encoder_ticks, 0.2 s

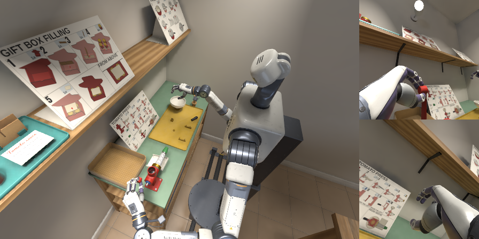R joints -3 15 9 132 13 -55 8, 534 -292 1137, 61 0 -79, 79 -5 61, 51, tips 15 14 124, 23 80 125, 6 80 125, -10 40 66, -21 39 60. L joints -13 40 19 85 148 -65 -66, 457 376 1104, 37 -88 -30, -64 0 -77, 17, tips 15 -31 125, 23 -62 125, 5 -62 125, -10 -43 56, -22 -42 51. Torso joints 868. Base. Camera 199 637 1891, 21 -67 -72, -93 -36 6
2014,2217,2149,3545,2191,1424,2134,51,15,14,124,23,80,125,6,80,125,-10,40,66,-21,39,60,1897,2499,2261,3020,3732,1306,1298,17,15,-31,125,23,-62,125,5,-62,125,-10,-43,56,-22,-42,51,868,0,0,2048

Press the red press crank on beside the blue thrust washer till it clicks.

2014,2217,2149,3546,2191,1424,2134,50,14,14,124,23,80,126,6,80,125,-10,40,66,-21,39,60,1952,2426,2266,2914,3655,1221,1265,2,15,-49,119,22,-56,123,5,-52,120,-11,-43,56,-21,-41,51,868,0,0,2048
